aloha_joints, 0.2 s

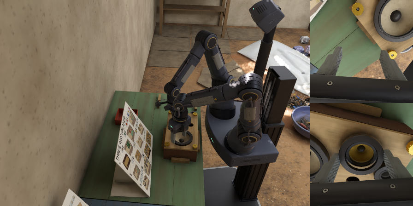R joints -42 36 -21 109 -4 52 22, 371 -63 120, -14 -1 -99, 8 -100 0, 76. L joints -16 18 0 109 -22 61 -29, 400 154 198, 0 0 -100, -85 -53 0, 66. Torso joints 531. Base. Camera 655 1145 1209, -10 -78 -61, -99 13 1
[-0.286, 0.310, 0.003, 1.909, -0.391, 1.058, -0.501, 0.60, -0.725, 0.631, -0.371, 1.910, -0.073, 0.905, 0.393, 0.69, 0.531, 0.000, 0.000, 0.000]

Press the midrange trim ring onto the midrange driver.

[-0.286, 0.310, 0.003, 1.909, -0.391, 1.058, -0.501, 0.60, -0.759, 0.609, -0.386, 1.957, -0.099, 0.844, 0.425, 0.60, 0.531, 0.000, 0.000, 0.000]
